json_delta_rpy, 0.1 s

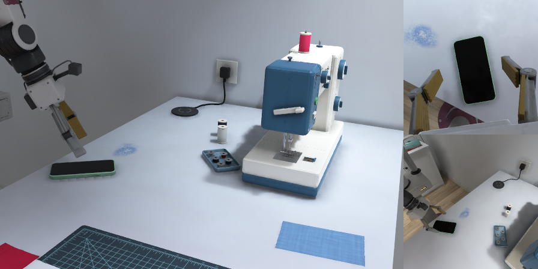R 501 67 837, 36 26 -90, 59 -81 0, 110. Camera 1181 -750 1254, -37 86 -36, 91 41 3

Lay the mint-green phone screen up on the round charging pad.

{"arm": {"position": {"x": 0.9, "y": -0.4, "z": -10.2}, "rotation": {"roll": 0.4, "pitch": -0.2, "yaw": 0.0}, "grip": 0.69}}
